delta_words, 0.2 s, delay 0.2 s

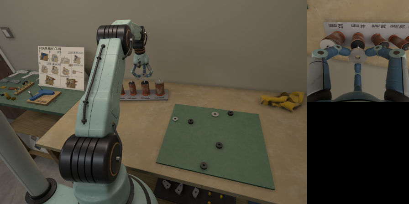R -107 521 920, 1 100 0, -82 1 58, 39, tips 0 -28 133, 24 14 132, -24 14 132. Base. Camera 664, -6 62 78, 100 9 0

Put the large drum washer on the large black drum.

R down 9 tipaway 0 close 15t500503499i497498499m504498499 B500500500
